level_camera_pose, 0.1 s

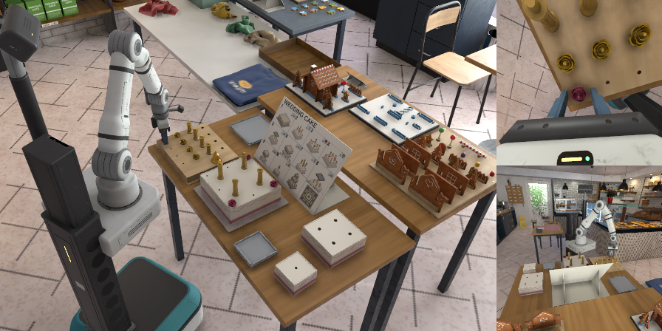R -366 1281 1645, 1 100 1, 32 1 -95, 44. Base. Camera 1330, 0 66 75, 100 -1 0
R409820661501600501532501405044 B500500500

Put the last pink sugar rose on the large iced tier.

R409821661501600501532501405044
